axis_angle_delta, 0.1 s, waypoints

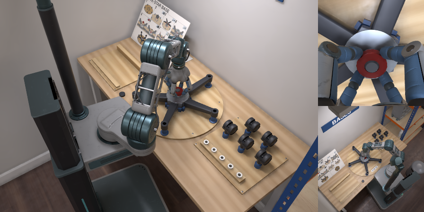R 434 137 89, 1 0 -100, 77 63 1, 47, tips 0 -33 157, 34 0 157, 0 33 157, -31 0 157. Base. Camera -82 -820 1130, 27 63 -73, 91 -41 -1

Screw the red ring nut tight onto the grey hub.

position: 0.0 0.3 0.1; rotation: 0.03 -0.01 -1.00 16.2; gripper: 3.3; thumb: 0.0 1.5 -0.6; index: -2.1 0.0 -0.9; middle: 0.0 -2.3 -0.9; ring: 2.2 0.0 -0.9
base: 0.0 0.0 0.0
